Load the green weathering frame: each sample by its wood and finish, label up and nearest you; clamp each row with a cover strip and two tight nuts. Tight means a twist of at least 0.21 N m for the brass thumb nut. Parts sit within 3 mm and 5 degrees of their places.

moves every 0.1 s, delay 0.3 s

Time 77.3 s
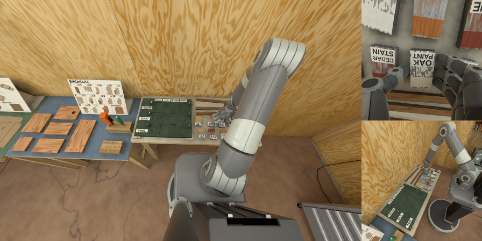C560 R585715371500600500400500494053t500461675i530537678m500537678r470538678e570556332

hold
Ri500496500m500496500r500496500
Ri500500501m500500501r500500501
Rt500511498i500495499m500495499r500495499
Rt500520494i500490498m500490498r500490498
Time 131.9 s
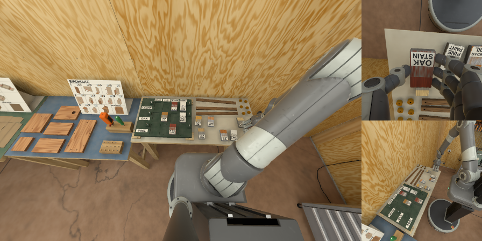C560 R621696344500600500400500503045t500465675i530533678m500533678r470533678e583543307

R448500514i500493499r500493499
R448500514
R449499514t500514497m500493499
R448500514t500513497
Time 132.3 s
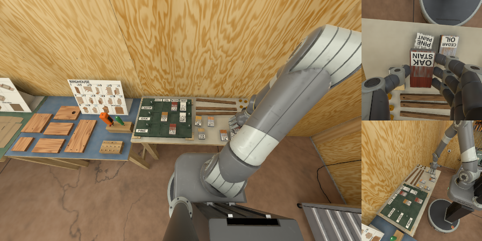C560 R598697350500600500400500503045t500465676i530533678m500533678r470533678e571540312

R448500514
R448500514500501501500t500512497
R448500514t500511497i500494498r500494498e467500508
R449500514i500494499m500493499e466501508
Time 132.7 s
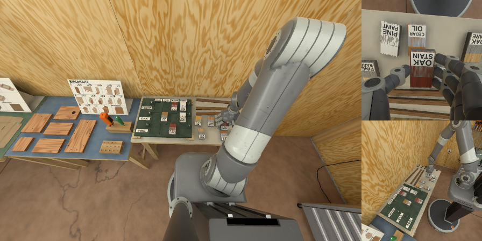C560 R572697357500600500400500503045t500465676i530534678m500533678r470533678e558539316

R448500514r500494499e469502506
R449499514e471503505
R449499514m500493498e471503505
R448500514e472504505
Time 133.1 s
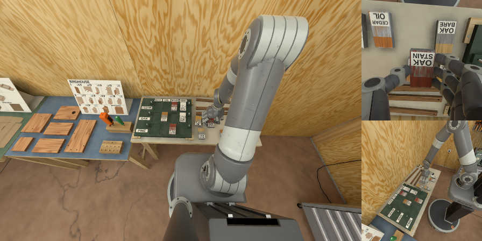C560 R552697363500600500400500504045t500465676i530534678m500533678r470533678e544539320

R448500514e472506504
R448500513e472507503
R448499514e472508503
R449499514e473508503
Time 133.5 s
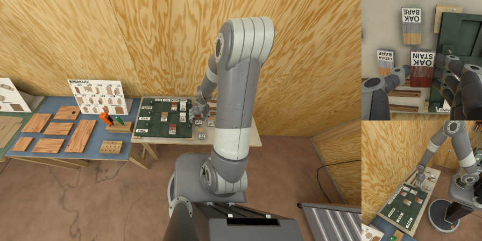C560 R529697370500600500400500504045t500465676i530534678m500533678r470533678e530541322

R449501514e473510504
R450503514501501500500e474513505
R454507512
R465513509
